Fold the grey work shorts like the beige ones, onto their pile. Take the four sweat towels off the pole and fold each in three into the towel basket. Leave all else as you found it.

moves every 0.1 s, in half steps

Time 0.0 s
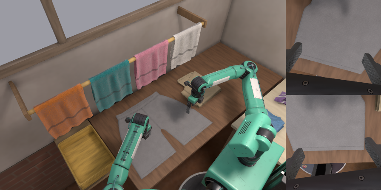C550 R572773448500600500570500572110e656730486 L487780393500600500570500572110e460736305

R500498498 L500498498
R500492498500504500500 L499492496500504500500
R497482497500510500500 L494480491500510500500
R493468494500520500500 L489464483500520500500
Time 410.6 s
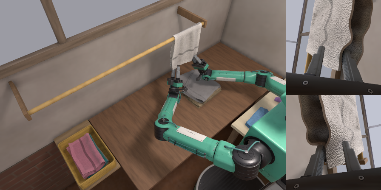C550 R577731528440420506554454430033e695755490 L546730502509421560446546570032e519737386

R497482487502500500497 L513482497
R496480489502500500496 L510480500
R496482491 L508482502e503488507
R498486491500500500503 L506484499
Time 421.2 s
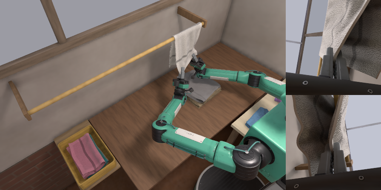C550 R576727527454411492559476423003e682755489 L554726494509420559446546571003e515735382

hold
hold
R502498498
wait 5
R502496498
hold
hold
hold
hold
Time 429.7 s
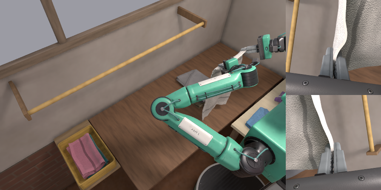C550 R623676466422549539468415541003e736687491 L591680444481549585532585458003e515680378

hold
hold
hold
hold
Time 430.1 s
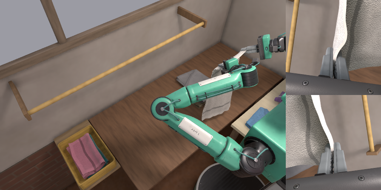C550 R623676466422549539468415541003e736687491 L591680444481549585532585458003e515680378

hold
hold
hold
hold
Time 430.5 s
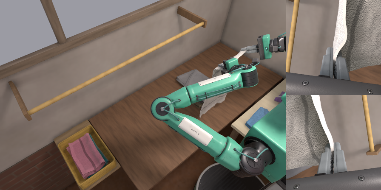C550 R623676466422549539468415541003e736687491 L591680444481549585532585458003e515680378

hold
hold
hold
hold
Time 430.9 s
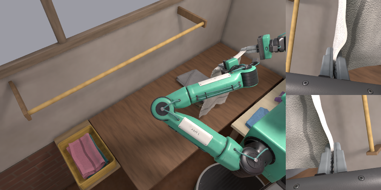C550 R623676466422549539468415541003e736687491 L591680444481549585532585458003e515680378

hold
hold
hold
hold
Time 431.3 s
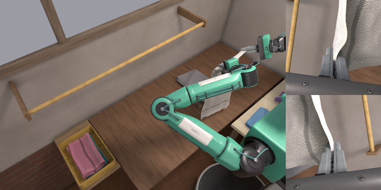C550 R623676466422549539468415541003e736687491 L591680444481549585532585458003e515680378

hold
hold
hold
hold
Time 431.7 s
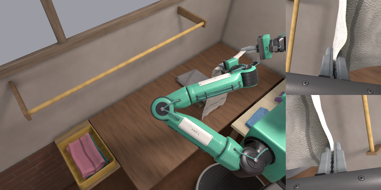C550 R623676466422549539468415541003e736687491 L591680444481549585532585458003e515680378

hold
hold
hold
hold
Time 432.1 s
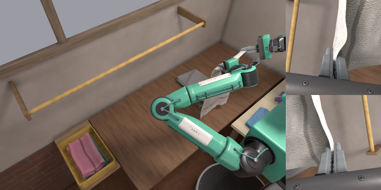C550 R623676466422549539468415541003e736687491 L591680444481549585532585458003e515680378

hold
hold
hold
R481496492 L482498490
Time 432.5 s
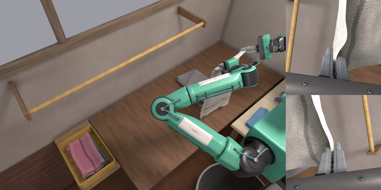C550 R623676466422549539468415541003e736687491 L591680444481549585532585458003e515680378

R460496485500502502500 L461498483502500500500
R433496480502502502500 L433498478502500502500
R414494480504500501500 L417498478503500503500
R409494485504500501500 L412498481
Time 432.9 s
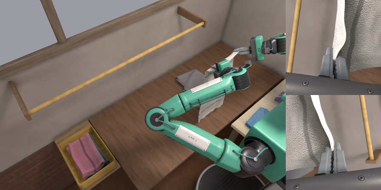C550 R611675463422548540469414541003e721682494 L578680441481547586531586459003e507686367

R412496489503500503500 L415498488503500503500
R421496497505500505500 L421496495503500503500
R425496506e434490502 L425498505503500503500
R429498516503500503500 L430498514505500503500
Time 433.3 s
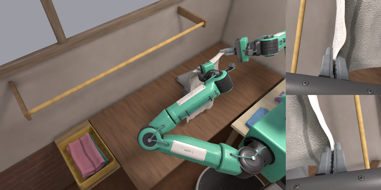C550 R592675463421545541470413538003e704679496 L561680440480545587529587461003e500695351

R432498522503502503500 L430498522505498503500
R430502530505502503500 L431502528503498503500e490526461
R429506534 L429506534503498503500
R429508538503500505500 L429506538503500503500
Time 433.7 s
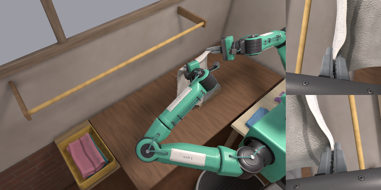C550 R577675469421543543472411536003e693679496 L545681446478542588528589464003e498701342

R428510542505500505500 L428510542503500503500
R431512547 L429512546505498503500
R435516547503502503500 L433516547505498503500
R440516551505502503500e464516498 L438516550505498505500
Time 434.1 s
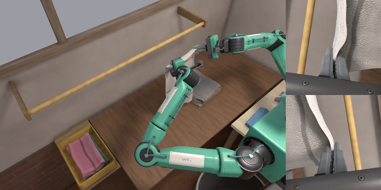C550 R561679478420540545474410534003e683684496 L529684455477540589526590466003e497707340

R444518553505502503500 L442516551505498505500
R448522554505502505500 L448522552505498505500
R452530553507502506500 L450530553505498505500
R452536553507500506500 L452536553507498506500
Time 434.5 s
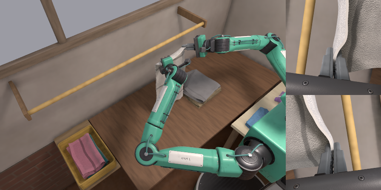C550 R548684490420537547476408531003e676688496 L517689467475537590523592469003e497712343

R456536552507500506500 L455536550
R467532542 L465532540505500503500e504518517
R477524530503502503500 L477524530e503514513
R491510514 L491510512503498503500e502510509
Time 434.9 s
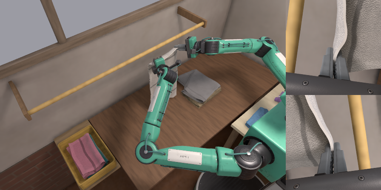C550 R540691499419533549479407528003e672694496 L508697476474533591522593472003e498716345

L500502502e501506506
Re498502500
hold
hold
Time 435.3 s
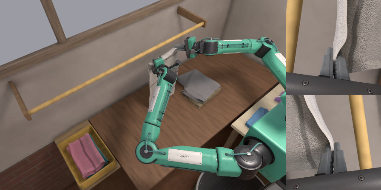C550 R539692500419533549479406528003e672694496 L507697476473533591521594473003e498716345

hold
hold
L504496501
R506496501 L506494501
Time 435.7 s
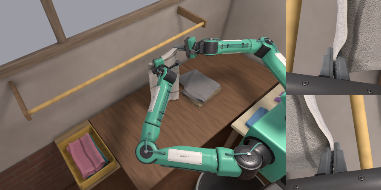C550 R539692500419533549479406528003e672694496 L507697476473533590522594473003e498716345

L506496501
hold
R504498499 L504498499
hold
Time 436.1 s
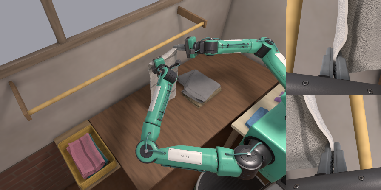C550 R540692500419533549479406528003e672694496 L508697477473533590522594473003e498716346

hold
hold
hold
hold
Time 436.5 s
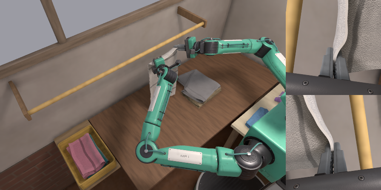C550 R540692500419533549479406528003e672694496 L508697477473533590522594473003e498716346

hold
hold
hold
hold
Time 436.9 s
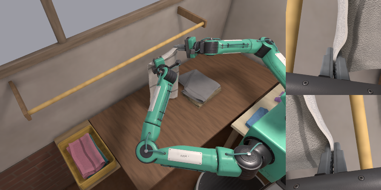C550 R540692500419533549479406528003e672694496 L508697477473533590522594473003e498716346

hold
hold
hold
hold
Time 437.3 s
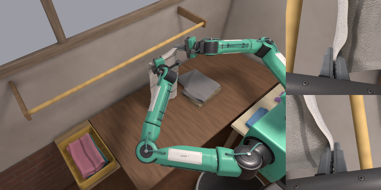C550 R540692500419533549479406528003e672694496 L508697477473533590522594473003e498716346

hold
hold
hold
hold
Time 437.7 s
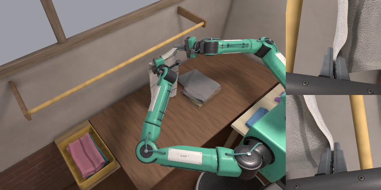C550 R540692500419533549479406528003e672694496 L508697477473533590522594473003e498716346

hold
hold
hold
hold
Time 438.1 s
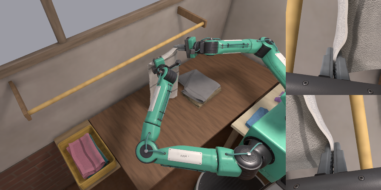C550 R540692500419533549479406528003e672694496 L508697477473533590522594473003e498716346

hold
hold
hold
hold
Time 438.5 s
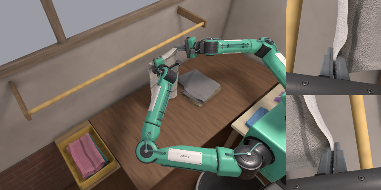C550 R540692500419533549479406528003e672694496 L508697477473533590522594473003e498716346

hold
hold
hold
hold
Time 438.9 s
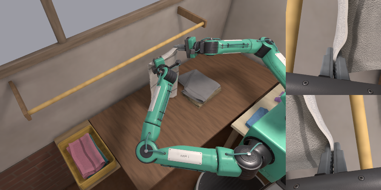C550 R540692500419533549479406528003e672694496 L508697477473533590522594473003e498716346

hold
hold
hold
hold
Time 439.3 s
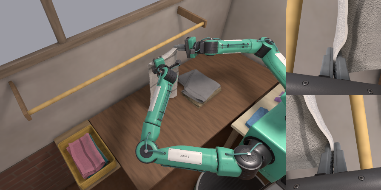C550 R540692500419533549479406528003e672694496 L508697477473533590522594473003e498716346

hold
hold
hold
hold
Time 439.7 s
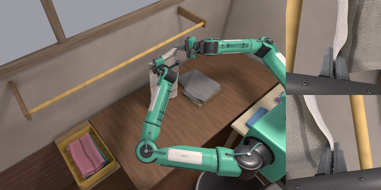C550 R540692500419533549479406528003e672694496 L508697477473533590522594473003e498716346

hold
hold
R508508491 L508508491500502500500
R514518481500500500500 L516518483498502500500
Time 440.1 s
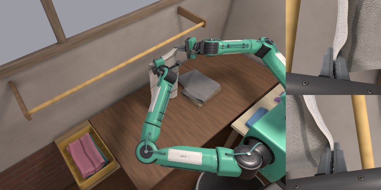C550 R541694499419533549479406528003e673695496 L509699476473533591522594472003e498716345

R523528468498500498500 L524526472497500497500
R531530460495500495500 L532530464495500497500
R536528455493500494500 L536528457493500496500
R539524451493500494500e516500503 L539524451493500496500
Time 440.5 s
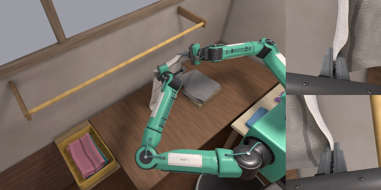C550 R547700490420538548476408532003e675697497 L515705468474538589524592468003e497718340

R541520450493500494500 L542518448491498494500
R541518450493502492500 L542518448491498494500
R541518450491502492500 L541518450491498494500
R539522449490502492500 L539524449487498493500
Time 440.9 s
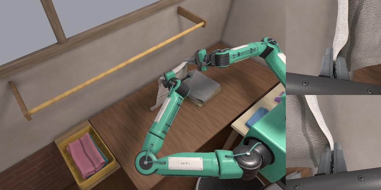C550 R555704480423544546472412537003e678696498 L523709457475544586529588463003e497718334

R539528451488502489500 L539526451485498493500
R539532453486504487500 L539528451483498492500
R539534453487504485500e498494500 L537532453482496490500
R539534451485504485500 L539534453482496490500
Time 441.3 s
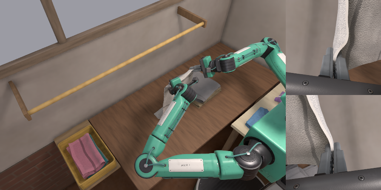C550 R563711470429555544465418545003e678696498 L531716447476556580535581454003e497718331

R539534451485502485500 L539536453482498490500
R537538453485502485500 L537538453482498490500
R536538455487504485500 L536538455482496490500
R537538453487504485500 L536538455482496490500e500496498
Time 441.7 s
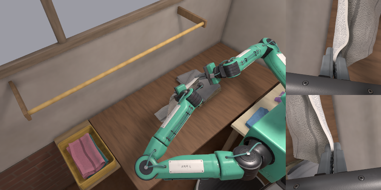C550 R571719460436566539458427554003e676697497 L538724437479567572542572445003e497718329

R536540455485504485500 L536538455480496490500e500494500
R536542455483504482500 L537540453477496491500
R536542455484504480500 L538540455477496491500
R536542455486504481500 L536542457477496491500
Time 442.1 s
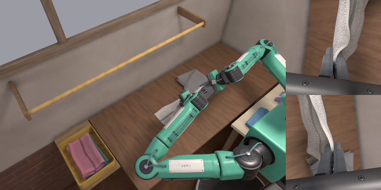C550 R578729450447578533451440563003e673698497 L546733427482578560548560437003e497717329

R536542457486504481500 L534542456477496491500
R536544455484504480500e484510497 L534542454475496491500
R536544455484504480500 L536544457475496491500
R536542457486504481500 L535542458477496491500
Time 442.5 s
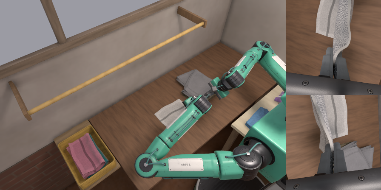C550 R585738441459588526445454570003e669700496 L553743418486588546554546429003e497719331

R530536465487502483500 L530536465481498492500
R521526476490502488500 L522526474487498495500
R511514486 L511512486492498498500
L505502495
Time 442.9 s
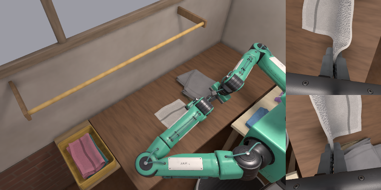C550 R589743437466592521443462573003e667703495 L556748414488592538556538427003e497720333

hold
hold
hold
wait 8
R507508495497500497500 L507508495497500497500
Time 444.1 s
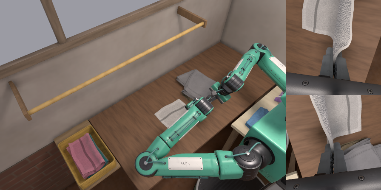C550 R588743437466592521443462573003e666704495 L556748414488592538556538427003e497720333

R512518492493500494500 L510520492493502494500
R517532487488502491500 L515534489488502491500
R519542486486502491500 L517544485486500489500
R519548486484502488500 L517550485484500488500
